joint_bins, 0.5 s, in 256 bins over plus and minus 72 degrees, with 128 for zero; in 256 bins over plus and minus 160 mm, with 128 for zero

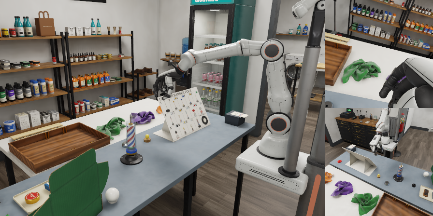R joints -17 6 99 -18 39 32, 681 211 299, 8 32 -95, 97 -23 1, 37, tips 22 26 165, 22 107 166, 9 62 106, -14 57 94, -30 55 84. Torso joints 530. Base. Camera -285 1297 714, 62 -72 -32, -75 -66 1

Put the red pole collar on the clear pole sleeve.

154 125 128 158 132 82 69 128 128 128 128 128 128 128 128 128 128 128 128 128 128 128 128 128 128 128
